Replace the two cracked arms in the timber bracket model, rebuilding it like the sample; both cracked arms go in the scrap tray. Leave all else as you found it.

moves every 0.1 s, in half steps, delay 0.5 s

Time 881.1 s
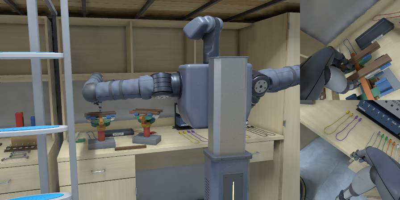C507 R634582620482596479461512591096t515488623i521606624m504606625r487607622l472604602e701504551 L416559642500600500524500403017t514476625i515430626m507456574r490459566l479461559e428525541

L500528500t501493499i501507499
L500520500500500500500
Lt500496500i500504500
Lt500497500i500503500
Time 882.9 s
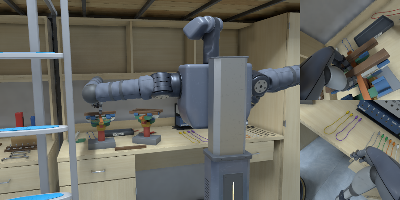C507 R634582620482596479461512591096t515488623i521606624m504606625r487607622l472604602e701504551 L416562643500600500523500403006t515468625i516438626m507456569r490459561l479460555e428525540

L610500508500492500500
L611500506498492499500
L611500506498492499500
L610500508500492500500e518504551
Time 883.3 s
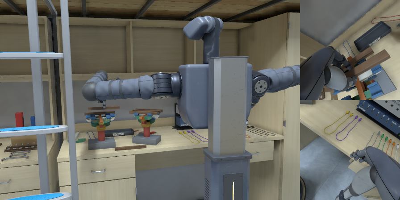C507 R634582620482596479461512591096t515488623i521606624m504606625r487607622l472604602e700504551 L428555643500600500527500404006t515468625i516438626m507456568r490459560l478460554e428524542

L610500508500492500500
L610498508500492500500
L611500506498492499500
L611500506498492499500
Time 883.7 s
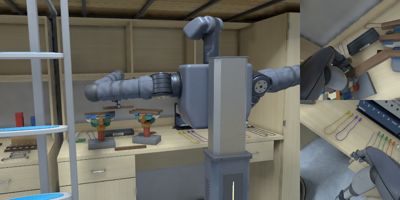C507 R634582620482596479461512591096t515488623i521606624m504606625r487607622l472604602e700504551 L452555645500600500533500405006t515468625i516438626m507456568r490459560l478460554e430526550

L610500508500492500500
L610500508500492500500e560502578
L611500506500490500500e564496576
L610500508500490500500
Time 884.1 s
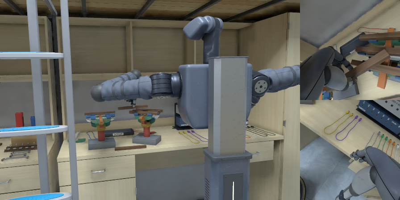C507 R634582620482596479461512591096t515488623i521606624m504606625r487607622l472604602e700504551 L475555647499600500538501408006t515468625i516438626m507456568r490459560l478460554e437527564

L610500508500492500500
L610498508498492499500e577472564
L607500505500492500500e573444556
L593498504500494500500e565440544
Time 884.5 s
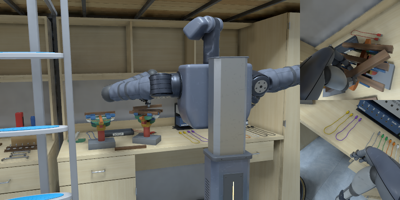C507 R634582620482596479461512591096t515488623i521606624m504606625r487607622l472604602e700504551 L499555648500600500544500410006t515468625i516438626m507456568r490459560l478460554e449528580

L576502503500494500500e559452533
L546512504e537466518
L522526502e515492507
L506548499t501495499e502518501
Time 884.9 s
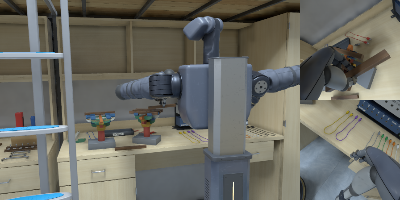C507 R634583620482596479461512591096t515488623i521606624m504606625r487607622l472604602e700504551 L520556650500600500549500413006t515468625i516438626m507456568r490459560l478460554e462526591

L500560500e498532499
L498566499e498532499
L500566500501500498500
L500568500
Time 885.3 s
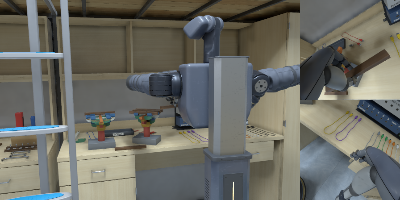C507 R634583620482596479461512591096t515488623i521606624m504606625r487607622l472604602e701504551 L537557651499600500553500415006t515468625i516438626m507456568r490459560l478460554e475516599

L499566502
L498568499
L498568499
L498568499e505530497
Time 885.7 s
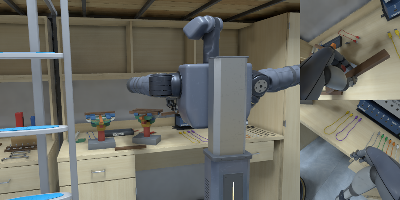C507 R634583620482596479461512591096t515488623i521606624m504606625r487607622l472604602e700504551 L537570650500600500553500415006t515468625i516438626m507456568r490459560l478460554e475523599

L500566500
L500566500e508542494
L500568500
L500566500
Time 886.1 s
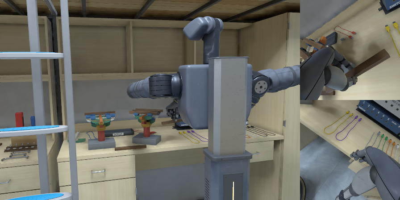C507 R634582620482596479461512591096t515488623i521606624m504606625r487607622l472604602e700504551 L537585651500600500553500415006t515468625i516438626m507456568r490459560l478460554e475531598

L500564500
L500558497
L498550499t501496499i500503499
L498536499t500499500i500501500
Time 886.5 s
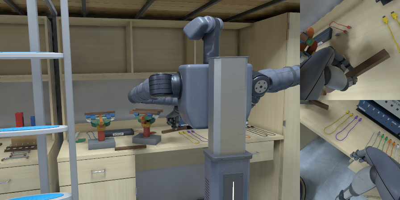C507 R634583620482596479461512591096t515488623i521606624m504606625r487607622l472604602e700504551 L537598651500600500553500415006t515468625i516438626m507456568r490459560l478460554e476537597

L500522500t500501500i500499500e507506501
L500510500t500502500i500498500
Lt500503500i500497500
Lt500504500i500495500
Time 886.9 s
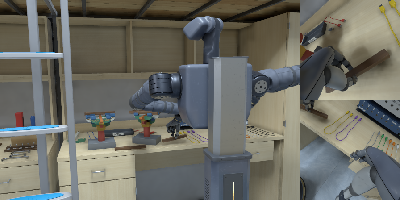C507 R634582620482596479461512591096t515488623i521606624m504606625r487607622l472604602e700504551 L537613650500600500553500415006t515468625i516438626m507456568r490459560l478460554e479546595

Lt500506500i500495500m500500502r500500502l500500502
Lm500501504r500500503l501502503
Li499498500m500501505r500499503
L500498500r500500502l501501503
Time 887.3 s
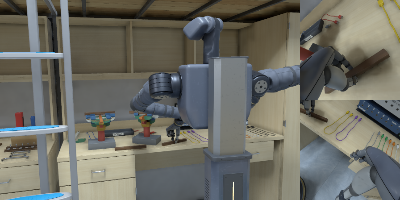C507 R634582620482596479461512591096t515488623i521606624m504606625r487607622l472604602e700504551 L537617651500600500553500415008t515469625i516437626m507456568r490459560l478460554e480547595

L500490500r500500502
L500480500m499500502
L500470500r500500502l500500501
L500458500r500501501
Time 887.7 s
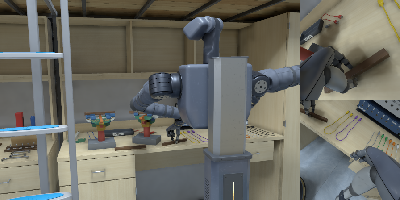C507 R634582620482596479461512591096t515488623i521606624m504606625r487607622l472604602e700504551 L537617650500600500553500415015t515475625i516432626m507456569r490459561l478460556e479547595

L500438500r500501501
L500420500r500501501e490456510
L500402500e488446511
L500390500e490444510
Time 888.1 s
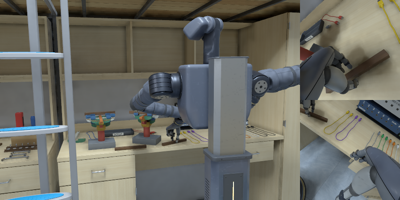C507 R634582620482596479461512591096t515488623i521606624m504606625r487607622l472604602e700504551 L537615650500600500553500415016t515476625i515431626m507457573r490459564l479461559e479546595

L500386500e491444508
L499386502e492442506
L494388501e492446504
L487392500e487444500
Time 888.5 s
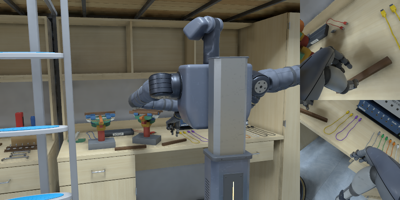C507 R634582620482596479461512591096t515488623i521606624m504606625r487607622l472604602e700504551 L537600651500600501553500415017t515476625i515431626m506457574r490460566l479461559e476537597

L469406500499502502500
L448422501499504502500
L421454502500506500500
L401484504500506500500
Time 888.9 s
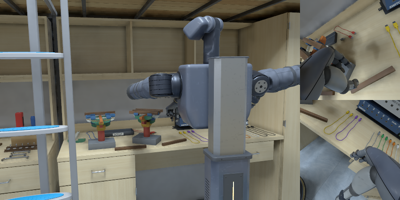C507 R634582620482596479461512591096t515488623i521606624m504606625r487607622l472604602e700504551 L537576651500600501553500415017t515476625i515431626m506457574r490460566l479461559e474525598

L390498505498508499500e418502442
L387500505500508500500e421498435
L388500503500508500500e425500433
L388500503500510500500e432504431
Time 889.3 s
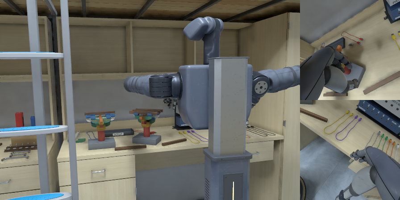C507 R634583620482596479461512591096t515488623i521606624m504606625r487607622l472604602e700504551 L531558651499600500552500414017t515476625i515431626m506457574r490460566l479461559e469518596

L387498505500510500500e441502430
L385500504500508500500e450502432
L387500502500508500500e457502436
L388500504502508501500e463500441
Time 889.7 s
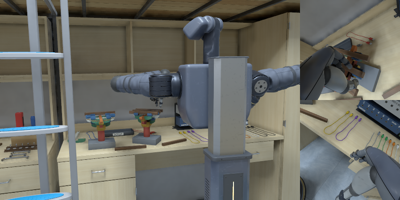C507 R634582620482596479461512591096t515488623i521606624m504606625r487607622l472604602e700504551 L508556652500600500547500412017t515476625i515431626m506457574r490460566l479461559e453517584

L388500503500508500500
L387498505500508500500
L385500504500508500500
L387500505502508501500
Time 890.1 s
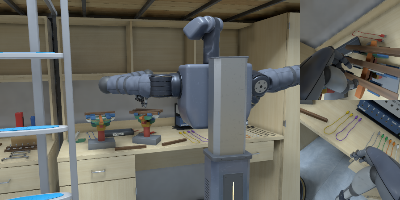C507 R634582620482596479461512591096t515488623i521606624m504606625r487607622l472604602e700504551 L481556653500600500540500408017t515476625i515431626m506457574r490460566l479461559e438518566

L388500503502508501500
L388500503500508500500
L388500503500508500500
L392500505502508501500e498496499
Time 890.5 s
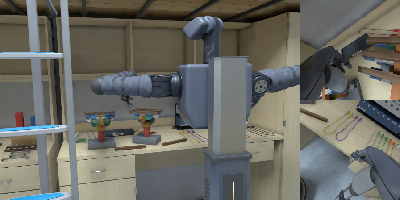C507 R634582620482596479461512591096t515488623i521606624m504606625r487607622l472604602e700504551 L459556653500600500535500406017t515476625i515431626m506457574r490460566l479461559e433518558

L409502503502508501500
L431504502
L460512501500504500500
L483516502
